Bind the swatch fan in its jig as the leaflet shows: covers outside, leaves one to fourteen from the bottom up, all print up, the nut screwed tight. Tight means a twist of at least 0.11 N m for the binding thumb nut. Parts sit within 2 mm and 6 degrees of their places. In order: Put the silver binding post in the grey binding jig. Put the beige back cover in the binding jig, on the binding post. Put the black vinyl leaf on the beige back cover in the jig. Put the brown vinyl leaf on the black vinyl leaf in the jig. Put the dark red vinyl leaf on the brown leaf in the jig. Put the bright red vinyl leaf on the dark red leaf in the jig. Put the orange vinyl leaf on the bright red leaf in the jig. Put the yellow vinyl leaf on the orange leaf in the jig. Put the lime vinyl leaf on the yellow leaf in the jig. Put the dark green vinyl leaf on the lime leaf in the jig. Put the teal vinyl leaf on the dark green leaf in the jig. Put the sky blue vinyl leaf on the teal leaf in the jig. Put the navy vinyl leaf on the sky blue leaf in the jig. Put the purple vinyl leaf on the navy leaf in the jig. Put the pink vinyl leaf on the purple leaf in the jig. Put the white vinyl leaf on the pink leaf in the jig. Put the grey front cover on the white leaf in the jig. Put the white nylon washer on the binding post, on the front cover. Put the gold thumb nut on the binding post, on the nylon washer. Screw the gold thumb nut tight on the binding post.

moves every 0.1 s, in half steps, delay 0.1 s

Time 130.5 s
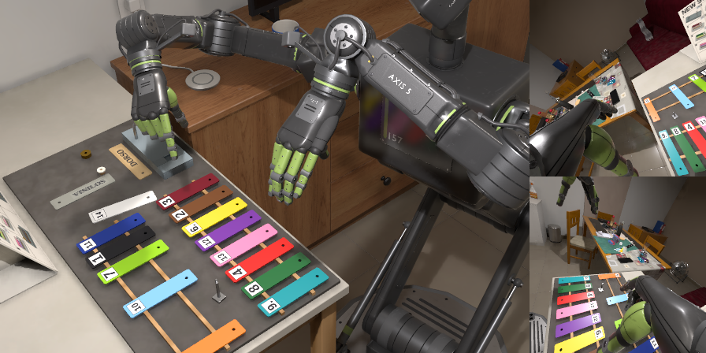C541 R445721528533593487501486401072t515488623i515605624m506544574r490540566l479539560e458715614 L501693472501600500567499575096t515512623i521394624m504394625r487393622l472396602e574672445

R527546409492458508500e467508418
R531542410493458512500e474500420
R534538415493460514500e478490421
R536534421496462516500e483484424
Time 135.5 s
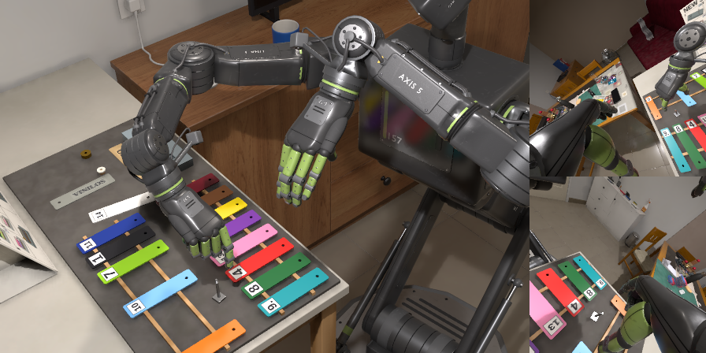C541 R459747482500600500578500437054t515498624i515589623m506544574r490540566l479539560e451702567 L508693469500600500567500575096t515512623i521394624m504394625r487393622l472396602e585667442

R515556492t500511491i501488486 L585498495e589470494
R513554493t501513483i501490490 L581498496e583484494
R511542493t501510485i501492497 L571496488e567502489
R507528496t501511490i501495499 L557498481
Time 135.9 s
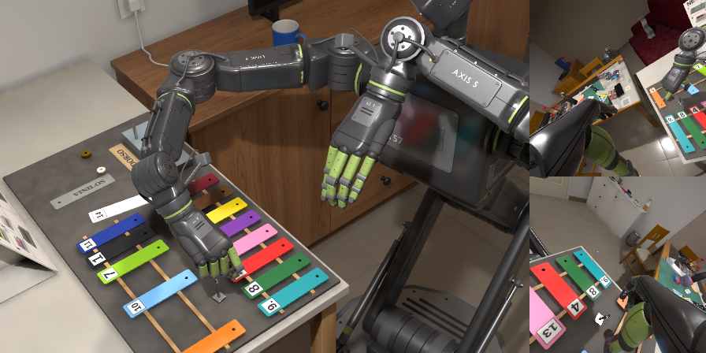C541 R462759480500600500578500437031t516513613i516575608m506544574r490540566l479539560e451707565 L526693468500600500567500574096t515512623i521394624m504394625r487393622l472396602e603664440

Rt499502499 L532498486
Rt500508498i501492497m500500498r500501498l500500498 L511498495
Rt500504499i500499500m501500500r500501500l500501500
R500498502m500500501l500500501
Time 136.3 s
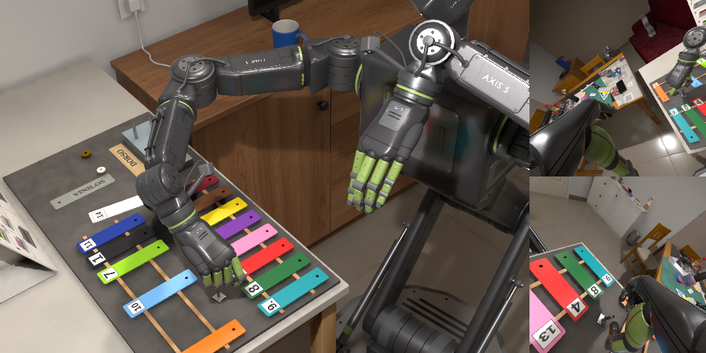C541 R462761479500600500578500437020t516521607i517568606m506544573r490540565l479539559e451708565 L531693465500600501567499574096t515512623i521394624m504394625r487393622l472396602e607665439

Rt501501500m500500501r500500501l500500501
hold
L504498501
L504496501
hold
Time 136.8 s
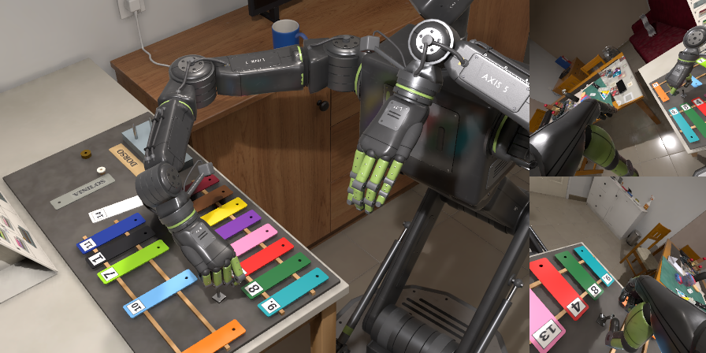C541 R462761479500600500578500437018t517523607i517570607m506544574r490540566l478539560e451708565 L531693465501600500567499574096t515512623i521394624m504394625r487393622l472396602e607665439

hold
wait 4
R500504498500502500500
R495512497500504500500
R493526496498506500500
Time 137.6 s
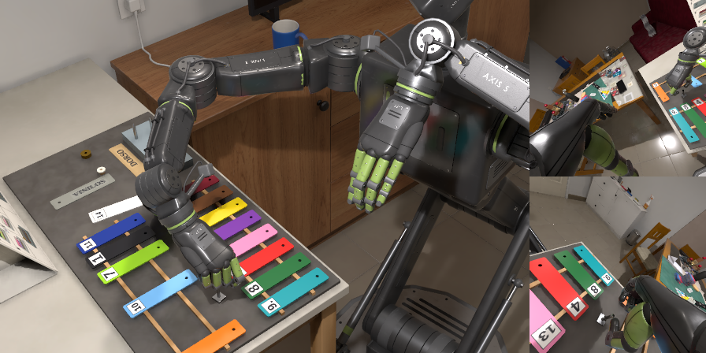C541 R462762479500600500577500437018t517523607i517570607m506544574r490540566l478539560e451708565 L531692465500600500567499574096t515512623i521394624m504394625r487393622l472396602e607665439

R493536496498506500500 L502498501
R493538498
R498538500
R502528501
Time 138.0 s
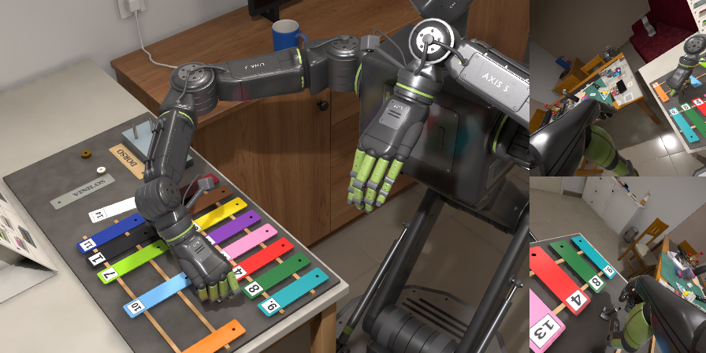C541 R460771478500600500575500434018t517523607i517570607m506544574r490540566l478539560e451713564 L531692465501600500567499574096t515512623i521394624m504394625r487393622l472396602e607665439

R502518501
hold
hold
hold
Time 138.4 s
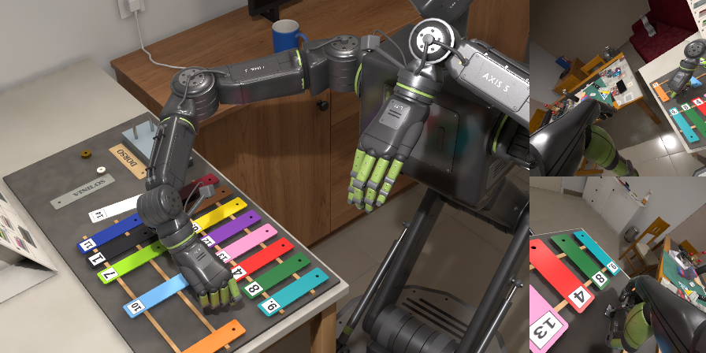C541 R460774478500600500575500434018t517523607i517570607m506544574r490540566l478539560e451715564 L531692465500600500567499574096t515512623i521394624m504394625r487393622l472396602e607665439

hold
hold
hold
R500498502
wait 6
R504506501
R505514503500502500500
R505520503
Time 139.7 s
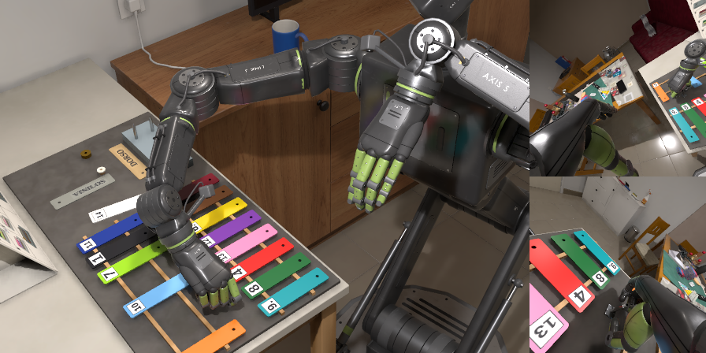C541 R460775478500600500575500434018t517523607i517570607m506544574r490540566l478539560e451716564 L531692465500600500567499574096t515512623i521394624m504394625r487393622l472396602e607665439

R503520503
R502516501
R500514502502500500500t500501500e502502491
R500514502
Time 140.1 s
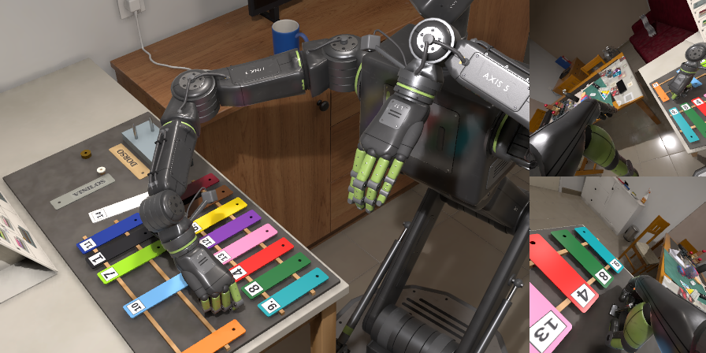C541 R460778478500600499575499433018t517523606i517570606m506544574r490540566l478539560e451717564 L532692465500600500567499574096t515512623i521394624m504394625r487393622l472396602e607665439

Ri499500502
Rt499501501
hold
Ri499501503
R501512504
R501510504
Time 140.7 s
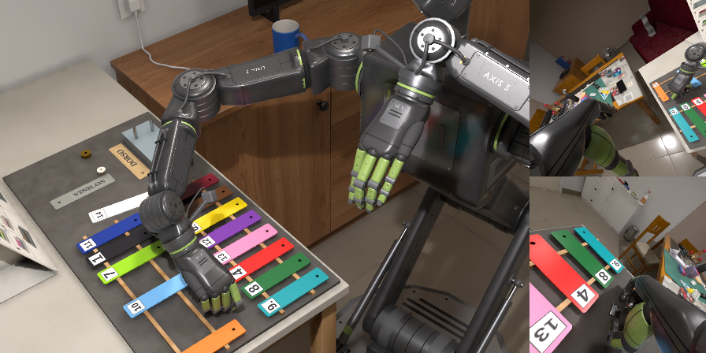C541 R460778478500600500574499433018t517523606i517569607m506543574r490540566l478539560e451716564 L532692465500600500567499574096t515512623i521394624m504394625r487393622l472396602e607665439

R500508506
R500502508500498502500
R500500508
R501496510i499501502
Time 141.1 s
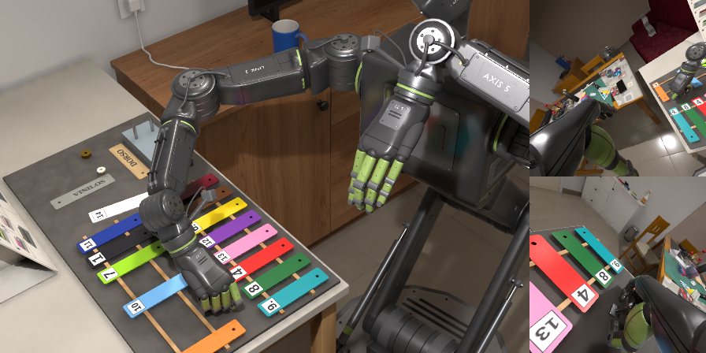C541 R460777479500600500575500434018t516524607i517570608m506543574r490540566l478539560e451716564 L531693465500600501567499574096t515512623i521394624m504394625r487393622l472396602e607665439

R501496510
R501496506t501500500
R503496503i500499500
hold
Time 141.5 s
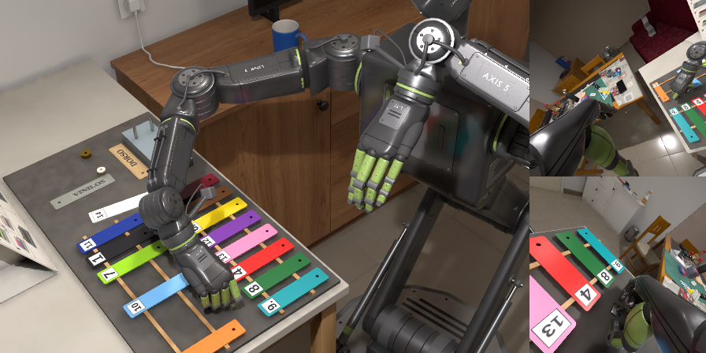C541 R460777480500600500575500434018t517524607i516571610m506543574r490540566l478539560e451715566 L531692465500600500567499574096t515512623i521394624m504394625r487393622l472396602e607665439

Ri500499499
Ri501499498
Rt500504500i501493499
Ri501494499
hold
Rt500502500i500495500
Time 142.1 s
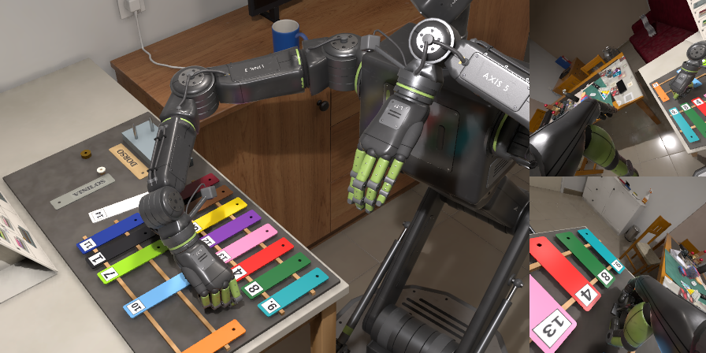C541 R460777480500600500575500434012t517527607i518565608m506543574r490540566l478539560e451715566 L531692465500600500567499574096t515512623i521394624m504394625r487393622l472396602e607665439

Rt500502499i500495500
Rt500502499i500495500
Rt500503500i501495500
Rt500501500i500499499
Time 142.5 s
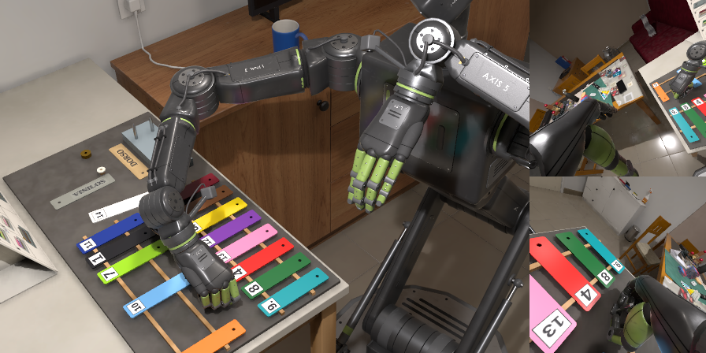C541 R460777480500600500575500434008t517529606i518561608m506543574r490540566l478539560e451715566 L531692465500600500567499574096t515512623i521394624m504394625r487393622l472396602e607665439

Rt501503498i501496497m500500499r500500499l500500499
Rt501508496i502492495m500500497r500500497l501500497
Rt501510495i502489494
Rm500500497r500500497
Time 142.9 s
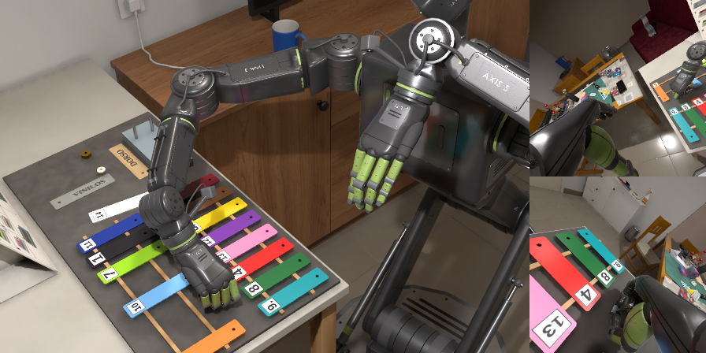C541 R460777480500600500575500434007t518530607i518561608m506543573r490540565l478539559e451715566 L531692465500600500567499574096t515512623i521394624m504394625r487393622l472396602e607665439

Rt501511495i502487494m500500497r500500497l501500498
Rm500500497l501500498
Rm500500497r500500497l500500498
Rm500500497r500500497l500500498
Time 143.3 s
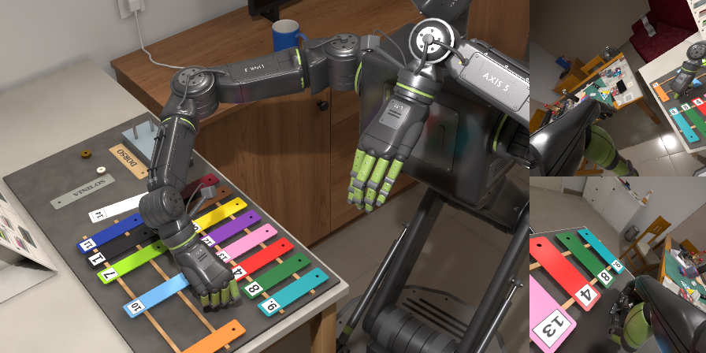C541 R460776480500600500575500434006t518530607i519561609m506543569r490540561l479539555e451715566 L531692465500600500567499574096t515512623i521394624m504394625r487393622l472396602e607665439

hold
Rm500500497r500501497l500501498
hold
hold
R500494502m500501498r499501499l500501499
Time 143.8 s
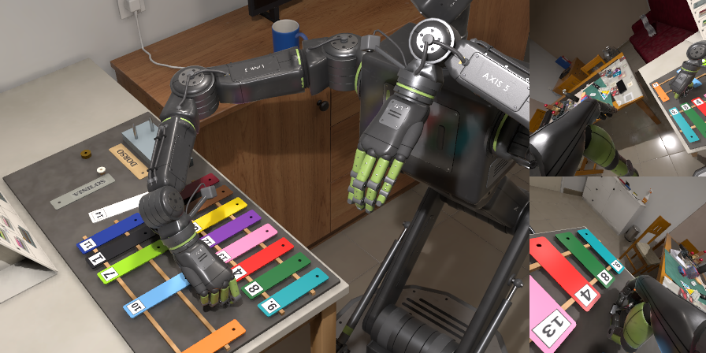C541 R460776480500600500575500434006t518531607i519561609m506544564r490541558l479540553e451715566 L531692465500600500567499574096t515512623i521394624m504394625r487393622l472396602e607665439

R500486502
R499476511500504500500
R494470524500512500500t500511493r500501499l500501499
R486474543500522500500
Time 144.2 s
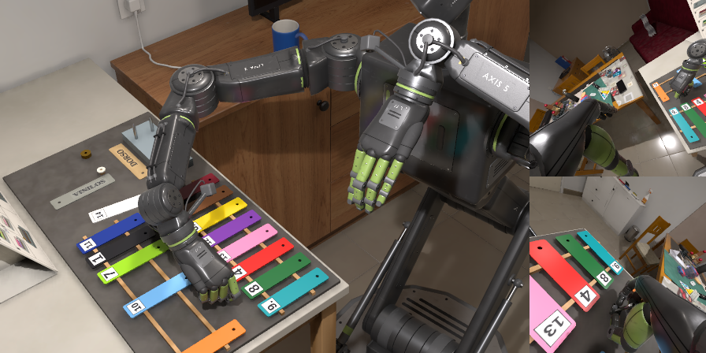C541 R460773482500600500573500432007t518530608i519560609m506545563r490542557l478541552e450713569 L531693465501600501567499574096t515512623i521394624m504394625r487393622l472396602e607665439

R482484560500530500500
R481490571500532500500e499482587 Le500500502
R477490574500534500500
R477492574500536500500
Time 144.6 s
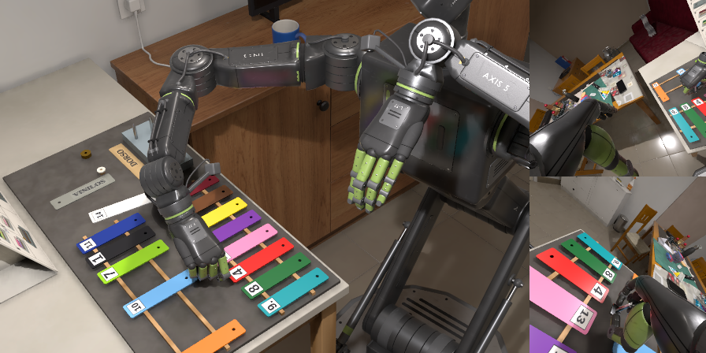C541 R455770495500600500557500418007t518531607i519561609m506545563r490542556l478542551e450710588 L531692465500600500567499574096t515512623i521394624m504394625r487393622l472396602e607665439

R479494573500536500500
R479494573500536500500
R478494576500536500500
R477492574500536500500
